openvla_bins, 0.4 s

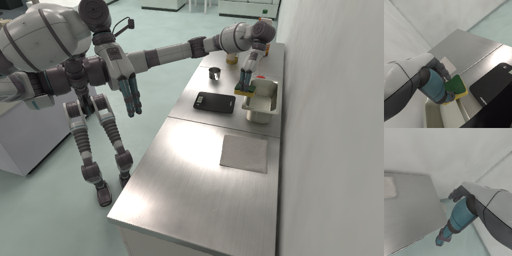R -202 -96 777, 0 76 66, 47 58 -67, 119, tips 21 -14 152, 30 130 154, 6 130 155. L 259 -209 1189, -1 76 65, 40 -59 70, 40, tips 21 -26 154, 30 -86 155, 6 -87 155. Camera 805, 0 -75 -66

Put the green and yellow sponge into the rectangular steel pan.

128 128 128 128 128 128 255 128 128 128 128 128 128 128 128 128 194 114 150 129 113 114 53 128 128 128 128 128 128 128 128 128
